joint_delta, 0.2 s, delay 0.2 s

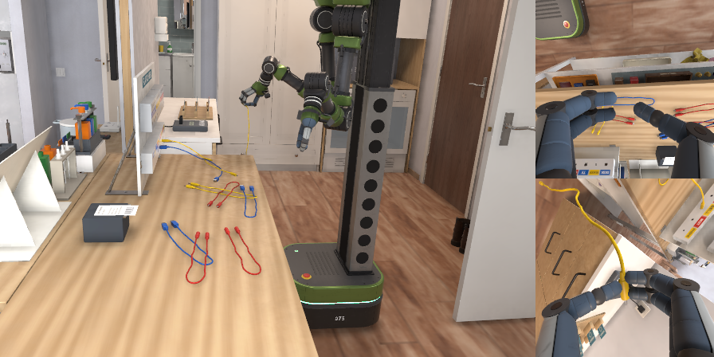R joints 3 -16 138 -19 -107 -45, 447 -255 1009, 70 10 -71, 50 64 59, 4, tips 0 -12 128, 12 9 131, -12 10 131. L joints 58 1 124 -7 -85 -157, 313 580 1004, 17 -3 -98, 17 99 0, 21, tips 0 19 129, 12 -18 130, -12 -18 130. Torso joints 687. Base. Camera 649 2165 1429, -13 -94 -31, -99 13 5

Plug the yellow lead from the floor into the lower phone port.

R711572565821517290496t500508496i500492495m500495498 L500500500500500500501t500500500i500500500m500500500 B500500500
